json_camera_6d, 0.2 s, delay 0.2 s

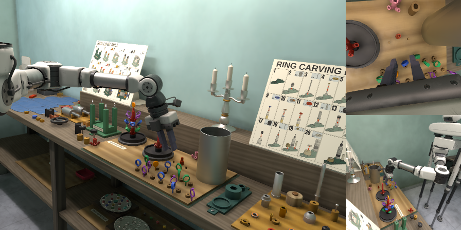R -11 111 993, 27 93 22, 76 -7 -65, 29. Camera 461, 7 -96 -27
{"arm": {"position": [-0.011, 0.111, 0.993], "rotation": [0.588, -0.348, 0.730, 0.761, -0.068, -0.646], "gripper": 0.029}}

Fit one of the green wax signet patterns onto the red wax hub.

{"arm": {"position": [0.002, 0.131, 0.960], "rotation": [0.824, -0.458, 0.332, 0.381, 0.016, -0.924], "gripper": 0.029}}
